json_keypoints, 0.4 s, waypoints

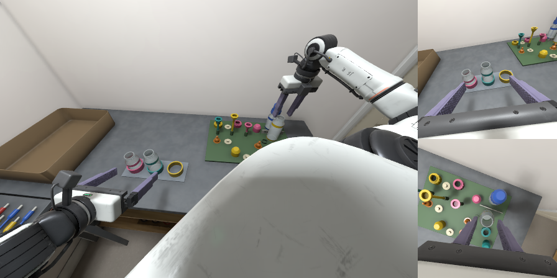R 236 -661 167, 9 -8 -99, -65 -76 0, 58. L 458 -65 133, 48 -66 -57, -81 -59 0, 128. Base. Head -47 45. Camera 125 -59 529, 48 -51 -71, -73 -68 0
{"right": {"points": [224.8, -651.2, 286.4, 261.2, -631.2, 167.3, 210.7, -690.6, 167.4]}, "left": {"points": [399.7, 14.9, 201.4, 398.0, -108.3, 132.8, 517.4, -20.8, 132.5]}, "base": [0.0, 0.0, 0.000], "head": [-0.822, 0.793]}

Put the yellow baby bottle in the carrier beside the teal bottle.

{"right": {"points": [224.5, -650.5, 263.2, 261.4, -631.2, 144.1, 210.9, -690.5, 144.3]}, "left": {"points": [399.7, 14.8, 201.4, 398.0, -108.4, 132.8, 517.4, -21.0, 132.6]}, "base": [-0.2, 0.0, 0.000], "head": [-0.820, 0.793]}
